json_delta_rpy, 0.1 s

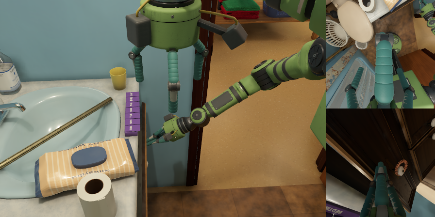R 527 -431 650, 87 0 -50, -50 0 -87, 2. L 475 -32 1176, 0 0 -100, 0 -100 0, 102. Camera 506 348 1439, -4 -78 -62, -100 6 -1

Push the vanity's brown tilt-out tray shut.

{"right": {"position": {"x": 9.5, "y": -0.3, "z": 2.0}, "grip": 0.00}}
